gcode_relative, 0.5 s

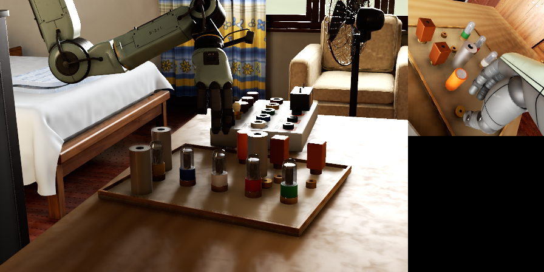R 554 -23 86, 0 0 -100, 33 -94 0, 33, tips 19 30 149, 30 82 150, 8 82 150, -13 49 79. Camera 911 -1252 433, -29 91 -28, 95 30 -2

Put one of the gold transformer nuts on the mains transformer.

G91 G1 X-0.5 Y-1.5 Z-20.2 A0.0 B0.0 C0.0 S33.0
